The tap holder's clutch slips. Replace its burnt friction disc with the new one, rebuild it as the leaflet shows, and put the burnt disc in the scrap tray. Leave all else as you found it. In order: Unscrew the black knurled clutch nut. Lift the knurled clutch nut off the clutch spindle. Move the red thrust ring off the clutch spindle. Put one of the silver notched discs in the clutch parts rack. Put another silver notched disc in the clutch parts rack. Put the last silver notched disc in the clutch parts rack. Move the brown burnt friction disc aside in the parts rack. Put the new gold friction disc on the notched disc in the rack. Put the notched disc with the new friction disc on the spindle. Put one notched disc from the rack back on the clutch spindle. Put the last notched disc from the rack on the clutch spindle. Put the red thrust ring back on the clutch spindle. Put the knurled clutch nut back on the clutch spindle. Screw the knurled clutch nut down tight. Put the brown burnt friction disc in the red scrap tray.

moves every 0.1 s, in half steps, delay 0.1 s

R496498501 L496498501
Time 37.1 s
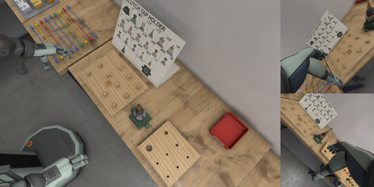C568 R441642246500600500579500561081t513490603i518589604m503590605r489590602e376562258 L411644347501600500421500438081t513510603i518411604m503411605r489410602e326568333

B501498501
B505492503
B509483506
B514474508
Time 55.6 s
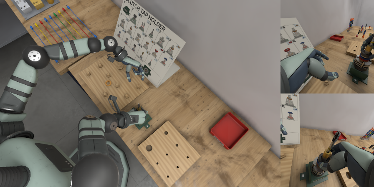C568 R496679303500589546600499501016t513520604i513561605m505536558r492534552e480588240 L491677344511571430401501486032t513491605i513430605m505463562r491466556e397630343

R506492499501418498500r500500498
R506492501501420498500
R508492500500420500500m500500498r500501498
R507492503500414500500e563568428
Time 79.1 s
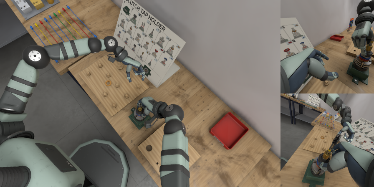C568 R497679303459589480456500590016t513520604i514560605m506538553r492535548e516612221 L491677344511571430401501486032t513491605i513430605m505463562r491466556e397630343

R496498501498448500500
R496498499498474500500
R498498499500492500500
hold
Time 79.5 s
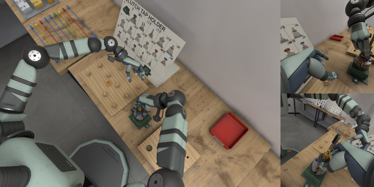C568 R497679304467589467430501571016t513520604i514560605m506538553r492536547e512613235 L491677344511571430401501486032t513491605i513430605m505463562r491466556e397630343

hold
hold
Rt501511497i501488497
R500498498500504500500t500502500i500498500
R499498496500516500500t500499500i500501500
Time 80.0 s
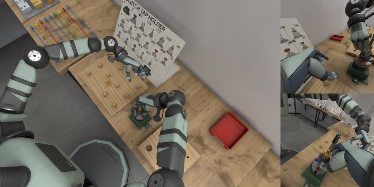C568 R497679304467589467430500571017t513519604i513560605m506538553r492536547e512614235 L491677344511571430401501486032t513491605i513430605m505463562r491466556e397630343

R499496496500530500500
R501496494500556500500t500499500i500501500
R502496491500582500500
R502496489502600500500t500497500i500503500
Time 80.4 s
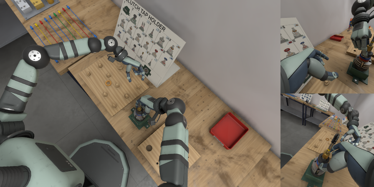C568 R497679303459589479455501589021t513517605i514563606m506538553r492536547e515612227 L491677344511571430401501486032t513491605i513430605m505463562r491466556e397630343

R500496490502610500500e508498402
R498496490502618500500e497492425
R496496493502616500500t500498500m500499502r500499502
R495498495502604500500i499499500m500499506r500499504e478464509
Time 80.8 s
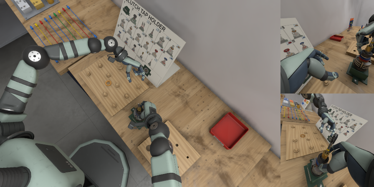C568 R497678302456589516534500594024t512515604i514565605m506538553r492535547e516611207 L491677344511571430401501486032t513491605i513430605m505463562r491466556e397630343

R491498498502590500500m500498506r500499506
R491500498502582500500m500499506e444434583
R491500498500580500500m500500504r500499504
R490500500500578500500m500501503
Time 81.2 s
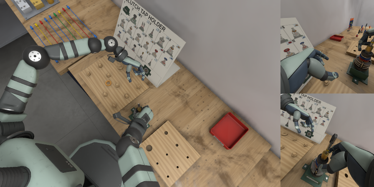C568 R497678302475588540584499554023t512514605i513564605m506536560r492534553e508600214 L491677344511571430401501486032t513491605i513430605m505463562r491466556e397630343

R490500500500582500500r500500502
R490502500500596500500
R490504502500608500500
R490504502500608500500
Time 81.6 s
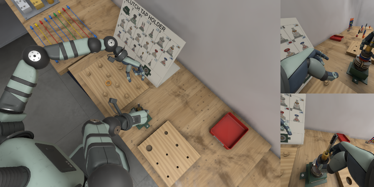C568 R496678303510588546598499482024t512514605i513564605m506537562r492534555e476589245 L491677344511571430401501486032t513491605i513430605m505463562r491466556e397630343

R490504502500600502500e430544595
R492504502500580502500e455546572
R496502499500556500500e469538550
R498500499500530500500
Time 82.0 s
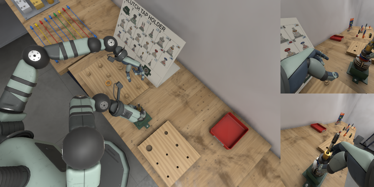C568 R496678303534588534571499430024t512514605i513564605m506537562r492534555e465597260 L491677344511571430401501486032t513491605i513430605m505463562r491466556e397630343

hold
hold
R501500496
Rt500502500i500498500
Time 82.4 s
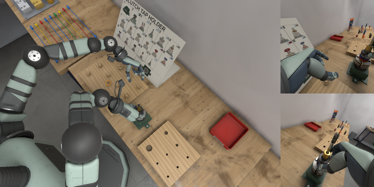C568 R496678303535588532568499427024t512514605i513564605m506537562r492534555e464597261 L491677344511571430401501486032t513491605i513430605m505463562r491466556e397630343

Rt500505500i500495500
R501498496500498500500t500505500i500494500e494496499
R501498496500496500500t500505500i500494500e493494497
R499498496500492500500t500501500i500498500
R501500496500482500500t501508498i501492498r500500499
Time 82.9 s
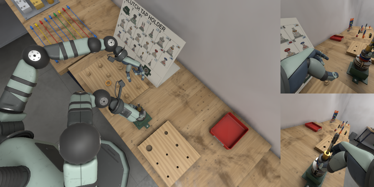C568 R496678303535588532569499428019t512517605i512561606m506537562r492534555e463596260 L491677344511571430401501486032t513491605i513430605m505463562r491466556e397630343

R501498496500466500500t501516496i502484495m500500497r500500497
R505498495500442500500t501520494i503480493
R505496495500418500500i503480494
R507494494500400500500t501520494m500500497r500500498
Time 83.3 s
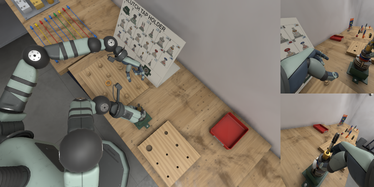C568 R496678303526588539585499447017t513519604i512559605m506537560r492534553e467592255 L491677344511571430401501486032t513491605i513430605m505463562r491466556e397630343

R507494494500392500500r500500498
R507494496502400500500m500500497r500500498e630510381
R507492496502410500500e636538378
R506492499502418500500t501519495m500500497r500500498e627560378
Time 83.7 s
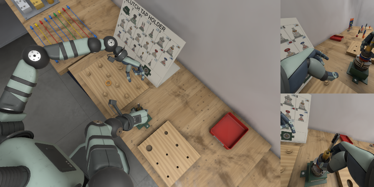C568 R496678303492589546598499518016t513519604i512559605m506537557r492534551e488589234 L491677344511571430401501486032t513491605i513430605m505463562r491466556e397630343

R506492501500420498500e611576386
R506492501500420498500e586578402
R507492503500416500500m500501499r500501498e558568431
R505492505500402500500
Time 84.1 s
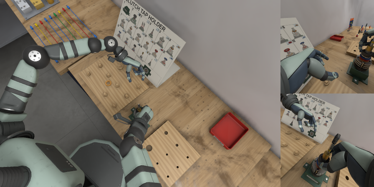C568 R496679303468589533571500570016t513519604i512559605m506537554r492534549e510602211 L491677344511571430401501486032t513491605i513430605m505463562r491466556e397630343

R506494507500390500500
R504494507500382500500
R502496508500384500500m500500499r499501499
R500496508500390500500
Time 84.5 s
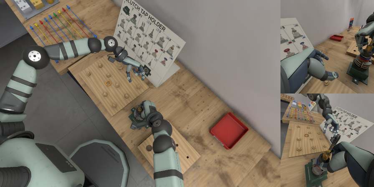C568 R497679303454589501503500600017t513519604i512559605m506538553r492535547e516611210 L491677344511571430401501486032t513491605i513430605m505463562r491466556e397630343

R497496505498402500500
R497498503498424500500
R496498501498448500500
R498496499498474500500
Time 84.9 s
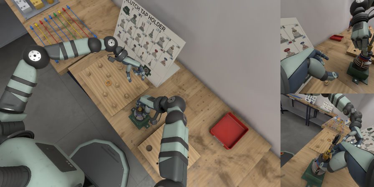C568 R497679303464589472438500579017t513519604i512559605m506538552r491536547e514613231 L491677344511571430401501486032t513491605i513430605m505463562r491466556e397630343

hold
hold
R500498498500502500500t500518495i503481495
R500498498500504500500t500508498i501491498
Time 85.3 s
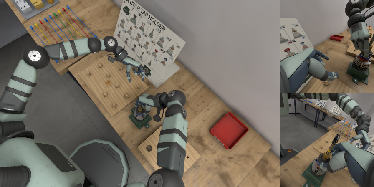C568 R497679303467589467430501571017t513519604i512559605m506538552r491536547e512614235 L491677344511571430401501486032t513491605i513430605m505463562r491466556e397630343

R500496498500514500500t501500500i500501500
R501496496500528500500t500499500
R503496493502556500500
R502496491502582500500t500499500i500500499
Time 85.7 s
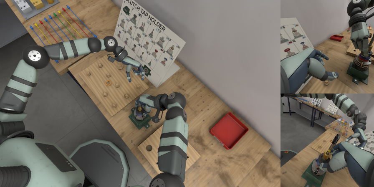C568 R497678303464588471438500578019t512518604i512562605m506538552r491536547e514613231 L491677344511571430401501486032t513491605i513430605m505463562r491466556e397630343

R502496489500602500500t501498500i500501500
R500496490500612500500t501496500i500503500e508496402
R498498490502616500500i500503500
R496498491502614500500
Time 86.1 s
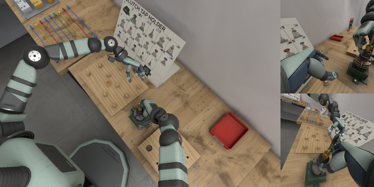C568 R497678303453589501503501600022t513516604i512564605m506538552r491536547e517611210 L491677344511571430401501486032t513491605i513430605m505463562r491466556e397630343

R494498493502604500500t500499500e476464510
R491496498502590500500i500499500m500499504r500499504e466452549
R491498498500582500500m500499505e442434584
R492500500500580500500m500500505r500500505e413422611
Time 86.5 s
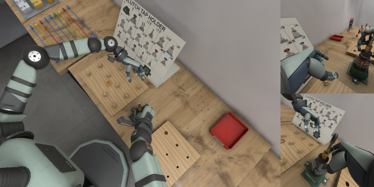C568 R497678302467588533571500571026t513514604i512566605m506537553r491536547e512604209 L491677344511571430401501486032t513491605i513430605m505463562r491466556e397630343

R490502500500578500500m500500505r500499505e393430624
R490502500500582500500m499500505e378448629
R490502500500594500500r501499503e369474632
R490502502500606500500e365498624
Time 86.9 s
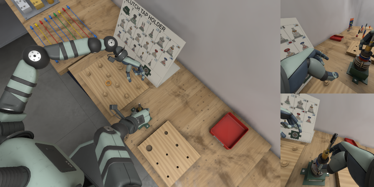C568 R496678302491588546598500520025t513513604i512565605m506537560r491534554e491590232 L491677344511571430401501486032t513491605i513430605m505463562r491466556e397630343

R490504502500608500500m500500501e378520611
R490504502500600500500e405536592
R492502502500582500500
R496502501500558500500e473538552
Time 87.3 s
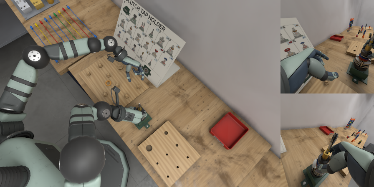C568 R496678303526588540585499447025t513513604i512565605m505536562r492534555e466592254 L491677344511571430401501486032t513491605i513430605m505463562r491466556e397630343

R498502499500530502500
R499500496
hold
hold
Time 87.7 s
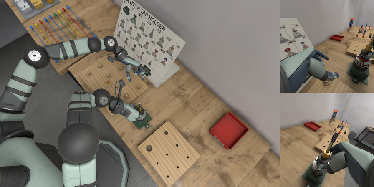C568 R496678303535588532568500426025t513513604i512565605m505536562r492534555e463597260 L491677344511571430401501486032t513491605i513430605m505463562r491466556e397630343

Rt500502500i501499500
R501500498500498500500t500505500i501495500
R501500498500496500500
R501498496500492500500t500505500i500496500
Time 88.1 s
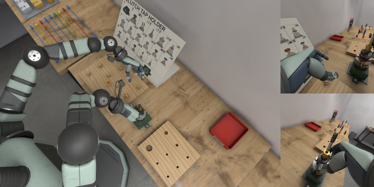C568 R496678303535588532568500427023t513515605i513564605m505536562r492534555e463596260 L491677344511571430401501486032t513491605i513430605m505463562r491466556e397630343

R501498496500482500500t500504500i500501500
R501498496500466498500t500502500i500498500e507480476
R503498495500442500500t500509498i501490498m500500499r500500499
R504496493500418500500t501516496i502481496m500500497r500500497
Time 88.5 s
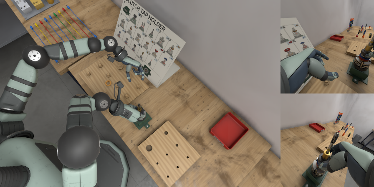C568 R496678303529588538581499441019t513518605i513562605m505536562r492534555e466592254 L491677344511571430401501486032t513491605i513430605m505463562r491466556e397630343

R506496492500400500500t501519494i503480494
R507496494500392500500t501520494i503479494m500500497
R507494496500400500500m500500497r500500498
R507492496502412500500r500500498
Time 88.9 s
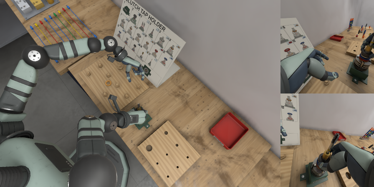C568 R496678303501589546600499500016t513519604i514560605m505537559r492534552e479587240 L491677344511571430401501486032t513491605i513430605m505463562r491466556e397630343

R506492499501418498500m500500497r500500498e632558381
R506492501501420498500
R508492500500420500500m500500498r500500498
R507494503500414500500m500500498e562568430
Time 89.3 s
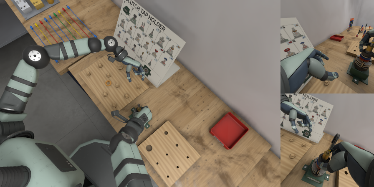C568 R496678303474589538581499559016t513520604i514560605m505537556r492534550e505597216 L491677344511571430401501486032t513491605i513430605m505463562r491466556e397630343

R506494507500400500500
R506494507500388500500m500501498r500501499
R504494509500382500500
R502496510500384500500
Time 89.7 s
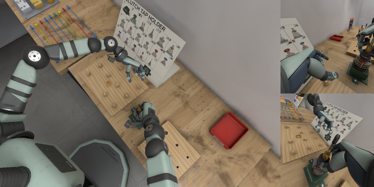C568 R496679303455589511524500597016t512520604i514560605m505537554r492534548e515609207 L491677344511571430401501486032t513491605i513430605m505463562r491466556e397630343

R497496507500392500500t503520494r499501499
R497496505500402500500
R497498503498424500500
R496498501498448500500
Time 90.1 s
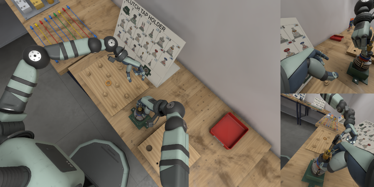C568 R497678303461589476448500586017t513520604i514560605m505538553r491536547e514612227 L491677344511571430401501486032t513491605i513430605m505463562r491466556e397630343

R496498499500474500500
hold
hold
hold
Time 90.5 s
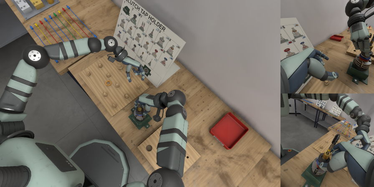C568 R497678303467589467429500571017t513520604i514560605m505538553r491536547e512613235 L491677344511571430401501486032t513491605i513430605m505463562r491466556e397629343

R500498498500502498500t502513497i501486497
R500498498500504498500t500503500i500497500
R500496498500514500500t500499500i500501500
R501496498500528500500
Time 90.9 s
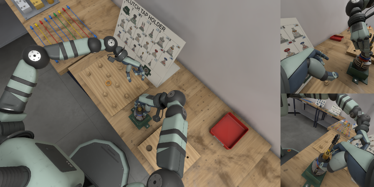C568 R497678304466589469433501574019t513518605i514562606m505538553r491536547e512613234 L491677344511571430401501486032t513491605i513430605m505463562r491466556e397630343

R503498493500556500500t500499500
R502498491500582500500i500501500
R502496489502602500500t500497500i500503500e518494391
R500494490502614500500i500503500
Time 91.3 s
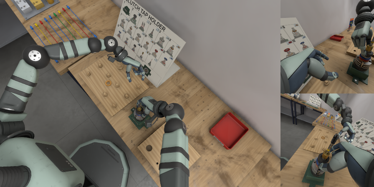C568 R497678303456589486471501596021t513517605i514563606m505538553r491536547e515611222 L491677344511571430401501486032t513491605i513430605m505463562r491466556e397630343

R497496488502618500500
R494498491502616500500t500498500i499500500m500499504r500499504
R493498496502602500500m500500505r501498505e475464508
R493498497502590500500m500500506r501498505e465456545
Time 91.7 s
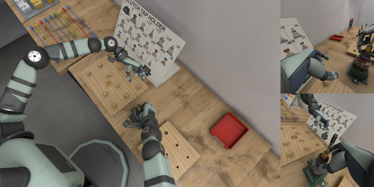C568 R497678302460589524552500586024t513515605i513565606m505537555r491535549e514607206 L491677344511571430401501486032t513491605i513430605m505463562r491466556e397630343

R493498497502584500500m500500505r500499504
R491500498502580500500m500500504r500500503
R490500500500578500500m500500503
R490502500500582500500m500500502r500500502e390458627
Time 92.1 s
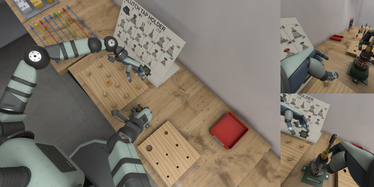C568 R497678302481588543591499541024t513514605i513565606m505537561r492534554e502594219 L491677344511571430401501486032t513491605i513430605m505463562r491466556e397630343

R490502502500594500500r500500501e383484632
R490504502500606502500
R490504502500610502500e378518611
R490504502500600500500e400532591
